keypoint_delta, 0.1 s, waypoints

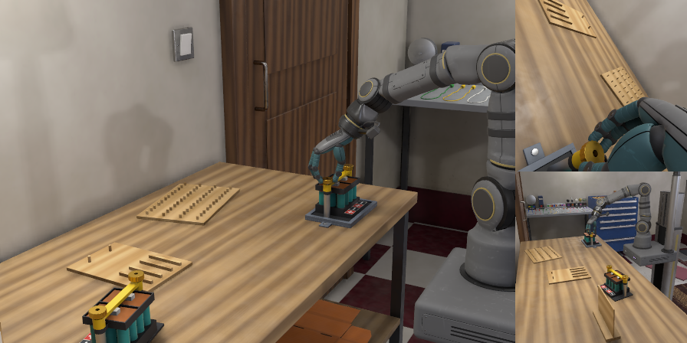R 150 468 1410, 1 100 0, -99 1 10, 19, tips 13 24 104, 20 56 105, 5 56 105. Base. Camera 573, -1 30 95, 100 3 0

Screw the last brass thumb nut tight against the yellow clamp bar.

R499500500484500496516499508t502513496i499493498m500495499 B500501500
